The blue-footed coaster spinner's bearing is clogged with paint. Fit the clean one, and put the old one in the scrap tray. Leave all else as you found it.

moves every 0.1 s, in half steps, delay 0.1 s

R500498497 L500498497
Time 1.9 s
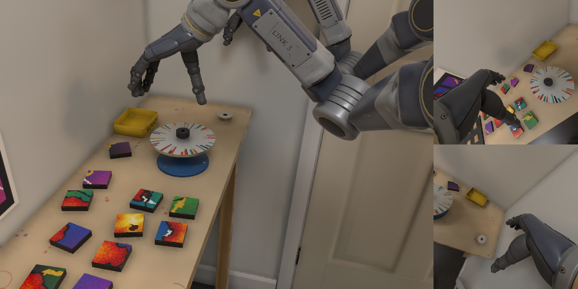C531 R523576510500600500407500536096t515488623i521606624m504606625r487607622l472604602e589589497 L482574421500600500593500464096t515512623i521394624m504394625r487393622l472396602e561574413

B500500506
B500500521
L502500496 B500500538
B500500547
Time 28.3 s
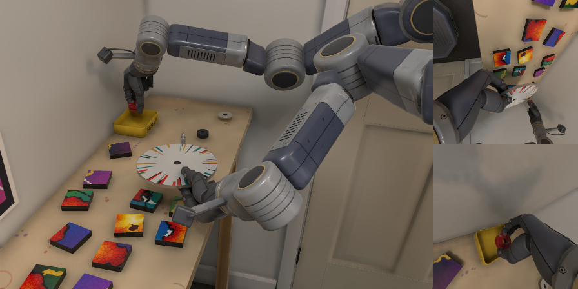C531 R451614491501600500454500589033t515522624i524570626m507570625r490542556l478542551e542575471 L490603397452495588503400495000t515461624i524447626m506447625r490457556l478458551e558556413

R501502502501500502500
hold
hold
R504514496
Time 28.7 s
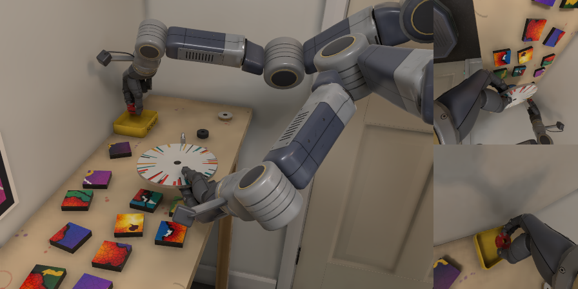C531 R451615492500600500454500589033t515522624i524570626m507570625r490542556l478542551e542574471 L491603397452495588503400495000t515461624i524447626m506447625r490457556l478458551e558556413

R505530493
R504536494
R503536496
R503528496
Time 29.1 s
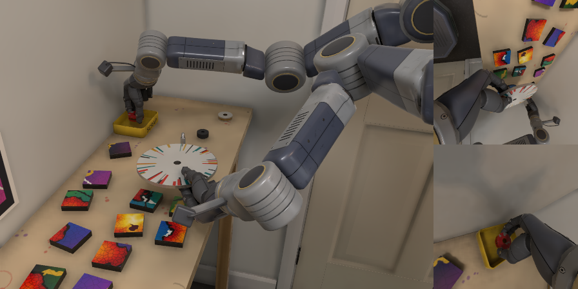C531 R451622491500600500454500589033t515522624i524570626m507570625r490542556l478542551e543576470 L490603397452495588503400495000t515461624i524447626m506447625r490457556l478458551e558556413

R504520498t504529491i498485496m499486495r500501500 Li493526485m498524485
R502510499t501510498i499495499m500495499
R504504498t500499500i500501500m500501500r500499500
Rt499498500i500502500m500502500r500499500
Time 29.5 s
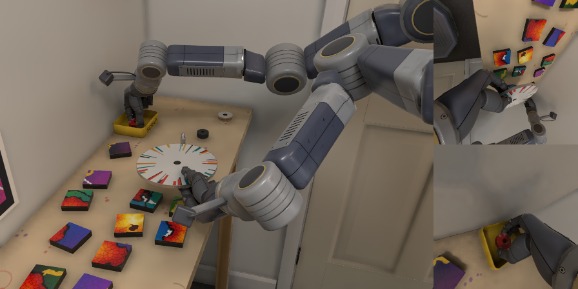C531 R451626491500600500454500589034t516521624i524571626m507570626r490543556l478542551e543577469 L490603397452495588503400495000t515461624i524447626m506447625r490457556l478458551e558556413

Rt500498500i500503500m500503500
Rt500497500i500504500m500504500
Rt500494500i500506500m500507500r500500503l501498502
R502496499t500496500r500499504l501498505
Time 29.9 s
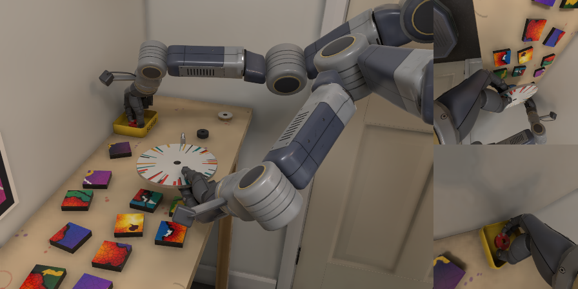C531 R451626491500600500454500589042t515517624i524575626m507574626r490542556l478541551e543578469 L490603397452495588503400495000t515461624i524447626m506447625r490457556l478458551e558556413

R502480499t500498500r500499508l500499504
R504460498l500499503e497488513
R515446504500498500500t500498500i500503500m500503500l500500503
R530444507500494500500r500500502
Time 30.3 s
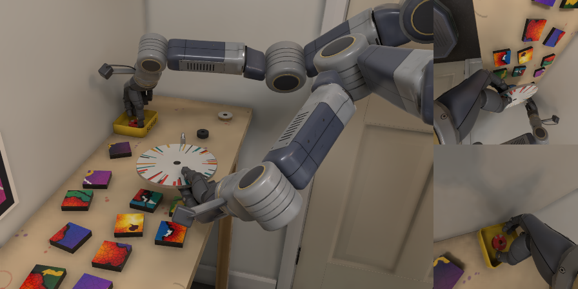C531 R451621491500600500454500589050t515514624i524579626m507579626r490540564l478539556e543577470 L490603397452495588503400495000t515461624i524447626m506447625r490457556l478458551e558556413

R557462516500486500500l500501503
R582486526500478500500r500500501l501500502
R597498532500474500500
R601500532500474500500
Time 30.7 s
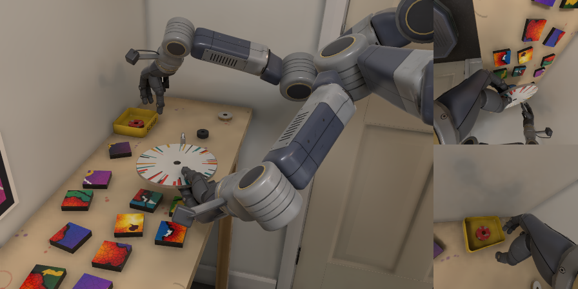C531 R465615496499600500443500582054t515512624i524581626m507582626r490540566l479540559e554585478 L490603397452495588503400495000t515461624i524447626m506447625r490457556l478458551e558556413

R600498530499474498500
R598498529499474498500l500500501e586542511
R598498529500476500500e584538503
R597500529500476500500e580536491
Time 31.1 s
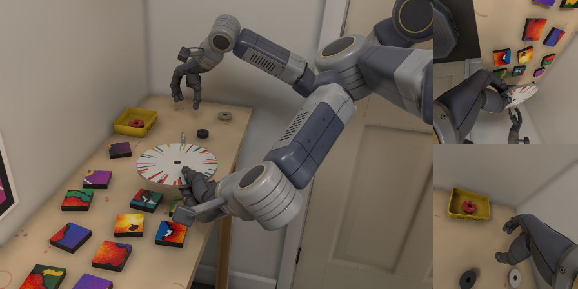C531 R487615503500600500428500570054t515512624i524581626m507582626r490540566l479539559e574597481 L490603397452495588503400495000t515461624i524447626m506447625r490457556l478458551e558556413

R592506528502478499500
R582514526502482499500
R564520520499490498500
R542524513
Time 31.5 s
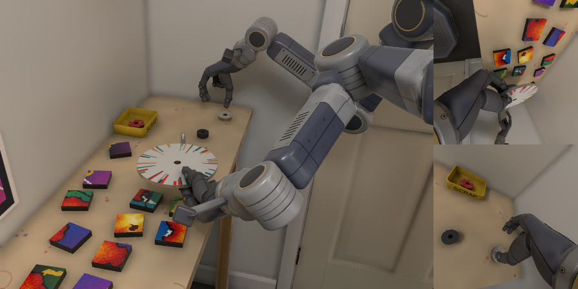C531 R506617510499600500419499558054t515512624i524581626m507582626r490540566l479539560e591605477 L491603397452495588503400495000t515461624i524447626m506447625r490457556l478458551e558556413

R522516504
hold
R502498499
hold
R501500497
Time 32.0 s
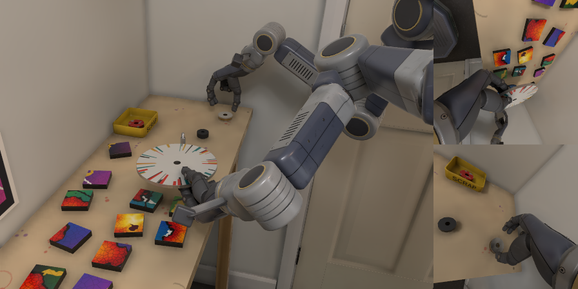C531 R510620511500600500419500558054t515512624i524581626m507582626r490540566l479539560e595607473 L490603397452495588503400495000t515461624i524447626m506447625r490457556l478458551e558556413

R506506495
R509514491
R507518492 L502498499503500501500
R504522496t500503500i500497500m500497500
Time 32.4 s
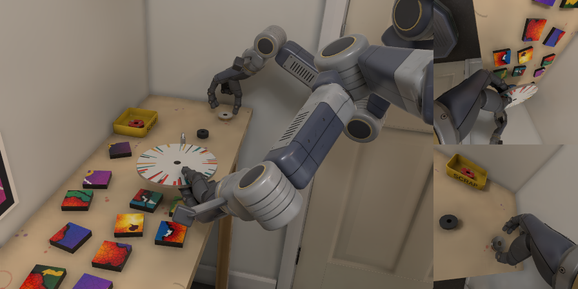C531 R511622510500600500419500558054t515512624i524581626m507582626r490540566l479539560e596608471 L490603397452494588503400495000t515461624i524447626m506447625r490457556l478458551e558556413

R504522498t500505500i500495500m500494500
R502520499
R502512499t500504500i500494500m500494500
Rt500504500i500494500m500494500 L503498496
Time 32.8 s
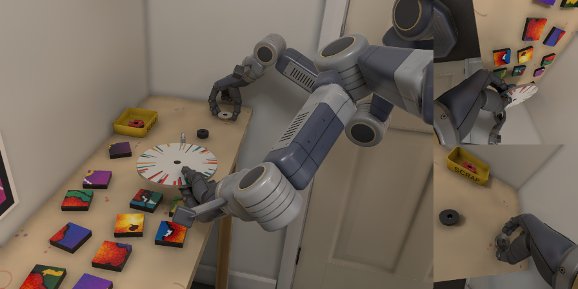C531 R511627510500600500419500558045t515517625i524577626m507576626r490540566l479539560e597609468 L490603397452494588503400494000t515461624i524447626m506447625r490457556l478458551e558556413

Rt500504500i500494500m500494500
Rt500504500i500493500m500494500
Rt500499500i500493500m500499500
Rt500506499i499497499m500497499l500500499 Lt508454468m498523486
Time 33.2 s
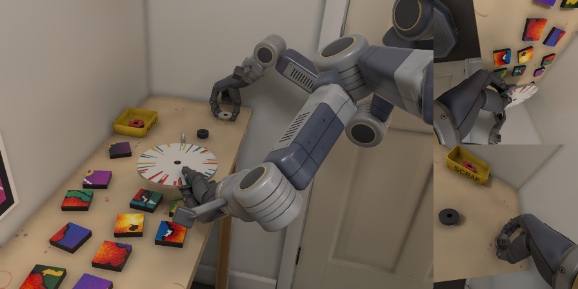C531 R511627510500600500419500558037t515519625i524571626m507571626r490540566l479539560e597609468 L491603397452494588503400494000t515461624i524447626m506447625r490457556l478458551e558556413

R501500497t501515497i499495498m499494497r500500497l500500498
Rt502519496i499495498m499492497l501500497
Rt501516497m500493498r500500497
Ri499493498r500500497l501501497
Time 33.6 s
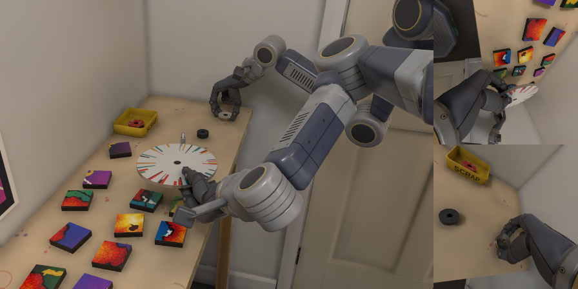C531 R511628510500600500419500558034t515520624i524569625m506570625r490540563l479539557e597610468 L491603397452494588503400495000t515461624i524447625m507447625r490457556l478458551e558556413

R503496496t501515497i499492498m500492498
R504480498t501516497r500500497l500500498
R502460499r500500497l500500498
R500438496502498499500
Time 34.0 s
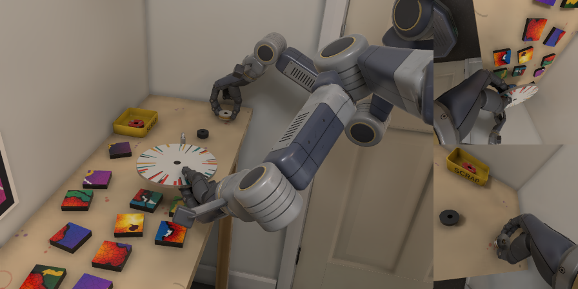C531 R511625510500600500419500558034t515520624i524569625m506570626r490540560l479540555e597609468 L491603397452494588503400495000t515461624i524447625m507447625r490457556l478458551e558556413

R496424488500496500500t501517496r500501497l500501498
R487432464500492500500t501519496i498491498m500491497l500501498e478480540
R475450436500484500500t502521495i498490498m500490496
R466468419500478500500r500501499l500501498 L501498497
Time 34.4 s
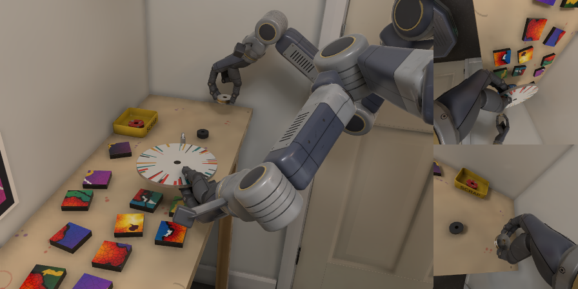C531 R509611505500600500416500554034t515520624i524569625m506570626r490541557l478541552e593606476 L491603397452494588503400494000t515461624i524447625m507447625r490457556l478458551e558556413

R462480410500476500500
R462484405500476500500r500501499
R462486405500476500500
R462486407500476500500
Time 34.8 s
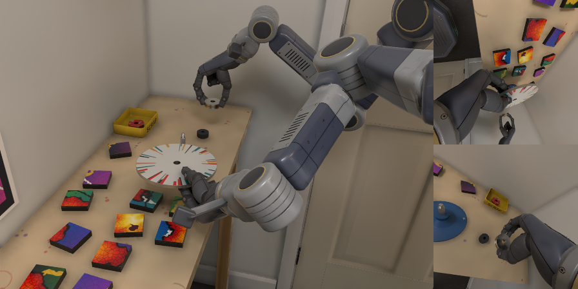C531 R500607485500600500407500538034t515520624i524569625m506570625r490542556l478542551e586604477 L490603397452494588503400495000t515461624i524447625m507447625r490457556l478458551e558556413

R462484407500476500500e460484509
R462486407498476501500e457480508
R462488411498478501500e453482501
R468494422501484502500e461486493
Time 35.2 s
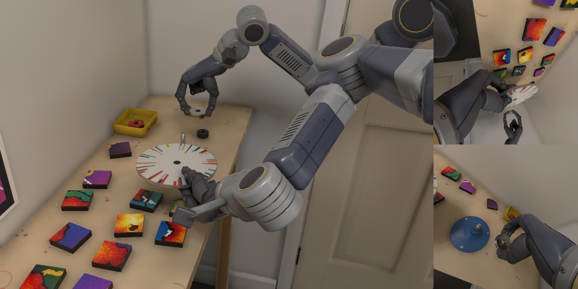C531 R491604465500600500402500520034t515520624i524569625m506570625r490542556l478542550e577600479 L490603397452494588503400495000t515461624i524447625m507447625r490457556l478458551e558556413

R476502438501492502500e470492490
R482508451e479496490
R486510462
R493506477
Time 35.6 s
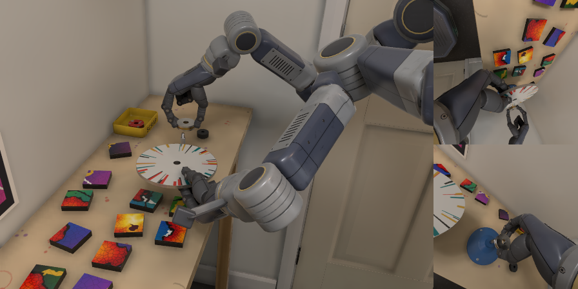C531 R486605452500600501401500515034t515520624i524569625m506570625r490542556l478542550e570598477 L490603397452494588503400494000t515461624i524447625m507447625r490457556l478458551e558556413

hold
hold
R502498499
R502498499500498500500t500521495m500490497r499501500
R500502500
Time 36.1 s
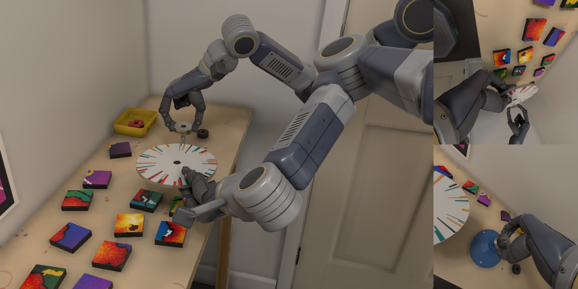C531 R485606451500600500401500515034t515520624i524569625m506570625r490542556l478542550e569598476 L490603397452494588503400494000t515461624i524447625m507447625r490457556l478458551e558556413

R498504501
R500508500
R502508499
R502508499
